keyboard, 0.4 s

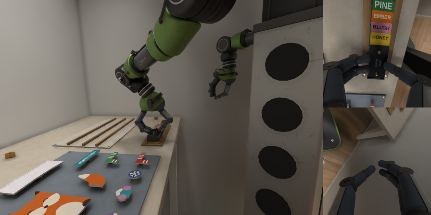R 265 85 815, -31 85 43, -49 -53 69, 6, tips 0 -13 146, 12 11 147, -12 11 147. L -32 193 585, 4 100 8, 99 -3 -16, 27, tips 0 22 129, 12 -22 131, -12 -22 130. Base. Camera 218, -1 17 99, 100 3 0

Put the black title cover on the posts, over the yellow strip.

R> x1 L> thumb 0 9 3 index 0 -7 3 middle 0 -7 2
